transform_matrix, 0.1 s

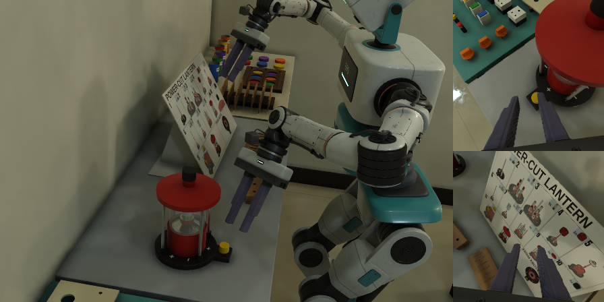R 470 -221 241, 43 32 -85, 60 -80 0, 30. L 422 373 100, 35 40 -85, 77 -64 1, 33. Base. Camera 475 1348 819, -1 -88 -48, -100 -3 7
right matrix: 0.675 0.602 0.425 0.470 0.509 -0.798 0.322 -0.221 0.533 -0.001 -0.846 0.241; gripper: 0.030
left matrix: 0.542 0.765 0.347 0.422 0.650 -0.644 0.404 0.373 0.532 0.007 -0.847 0.100; gripper: 0.033
base: 0.000 0.000 0.000

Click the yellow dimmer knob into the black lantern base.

right matrix: 0.676 0.602 0.425 0.471 0.509 -0.798 0.322 -0.221 0.533 -0.001 -0.846 0.241
left matrix: 0.543 0.767 0.343 0.414 0.651 -0.642 0.405 0.374 0.531 0.004 -0.848 0.111
